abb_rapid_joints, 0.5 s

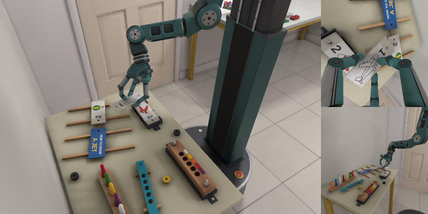R joints 22 1 81 35 -92 27, 434 -41 77, 47 4 -88, 45 -87 21, 48, tips 0 -38 152, 16 9 147, -34 20 152. Torso joints 830. Base. Camera 654 673 678, -34 -67 -66, -89 46 -1
MoveAbsJ [21.8,1.3,80.9,34.6,-92.3,26.9], vmax, fine, tool0;
g_MoveTo 47.6;
Set_thumb [0.0,-38.1,152.0];
Set_index [16.1,9.3,147.0];
Set_middle [-34.3,19.8,152.1];
Set_torso [830.4];
Set_base [0.0,0.0,0.0];

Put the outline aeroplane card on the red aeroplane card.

MoveAbsJ [23.7,7.3,72.9,28.4,-102.2,7.6], vmax, fine, tool0;
g_MoveTo 32.9;
Set_thumb [0.0,-22.8,147.9];
Set_index [15.8,9.5,146.5];
Set_middle [-13.4,9.8,146.0];
Set_base [0.1,0.0,0.0];
